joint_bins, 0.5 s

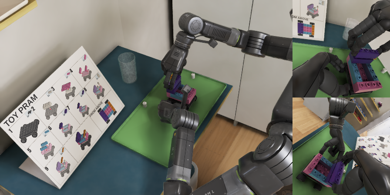R joints 65 24 -44 92 80 -88 -43, 500 -52 123, 16 1 -99, -7 100 0, 58, tips 15 11 124, 24 84 125, 7 84 125, -10 42 56, -22 42 51. L joints 42 35 -57 119 24 -59 103, 466 -4 41, 9 -77 -64, -97 -20 11, 45, tips 15 -17 124, 24 -77 125, 6 -76 125, -10 -40 66, -21 -39 59. Torso joints 265. Base. Camera -26 767 1034, 44 -54 -71, -82 -57 -8

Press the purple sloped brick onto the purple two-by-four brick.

126 128 127 128 127 130 127 115 128 128 128 128 128 128 128 128 128 128 128 128 128 128 128 128 128 128 128 128 128 128 112 128 128 128 128 128 128 128 128 128 128 128 128 128 128 128 128 128 128 128
